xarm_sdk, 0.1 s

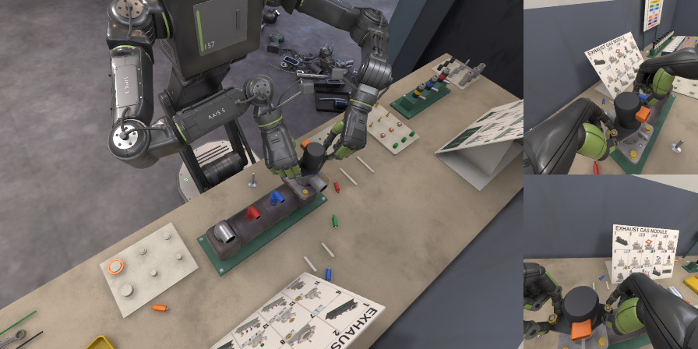R 522 -43 214, 22 38 -90, 86 -50 0, 4, tips 15 33 124, 16 60 126, 6 43 74, -10 41 66, -21 39 59. L 524 59 212, -22 -38 -90, -87 50 0, 2, tips 15 -35 124, 16 -60 125, 6 -44 71, -10 -41 63, -22 -40 57. Base. Camera 769 -378 821, -40 35 -85, 58 81 6
right.set_servo_cartesian([522.0, -42.7, 213.7, -179.8, -26.0, 59.8])
right.set_gripper_position(33)
right.move_thumb(15.0, 32.9, 124.1)
right.move_index(15.7, 60.2, 125.7)
right.move_middle(5.8, 43.0, 74.3)
right.move_ring(-9.7, 40.6, 65.7)
right.move_little(-21.2, 39.3, 59.5)
left.set_servo_cartesian([523.5, 58.8, 211.8, 179.7, -25.8, -119.6])
left.set_gripper_position(19)
left.move_thumb(15.1, -34.8, 123.5)
left.move_index(16.0, -60.2, 124.6)
left.move_middle(6.4, -43.6, 71.0)
left.move_ring(-9.6, -40.7, 62.9)
left.move_little(-21.6, -39.7, 56.8)
base.move(0.0, 0.0, 0.0)

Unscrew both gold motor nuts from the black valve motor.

right.set_servo_cartesian([520.9, -42.6, 213.5, -179.7, -25.8, 59.9])
right.set_gripper_position(4)
right.move_thumb(15.5, 36.4, 123.1)
right.move_index(16.1, 54.3, 123.7)
right.move_middle(5.8, 43.5, 72.3)
right.move_ring(-9.8, 40.6, 64.3)
right.move_little(-21.1, 39.2, 58.0)
left.set_servo_cartesian([523.0, 58.2, 211.7, 179.7, -25.8, -119.4])
left.set_gripper_position(0)
left.move_thumb(15.8, -39.9, 122.6)
left.move_index(16.4, -56.4, 123.9)
left.move_middle(6.5, -43.3, 68.0)
left.move_ring(-9.6, -40.5, 59.9)
left.move_little(-21.0, -39.9, 55.6)
